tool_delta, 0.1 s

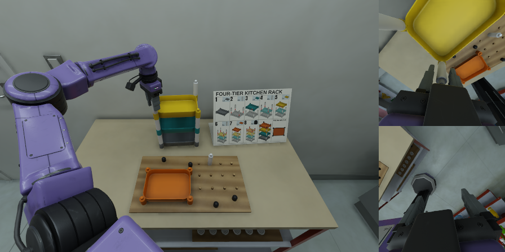R 556 259 -104, 0 100 0, 79 0 -61, 94. L -156 442 597, 0 100 0, 65 0 -76, 38. Base. Head 38 44. Camera 734, 0 69 72, 100 0 0

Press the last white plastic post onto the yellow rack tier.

R500500500 L500500500500500500500 B500500500 E499500
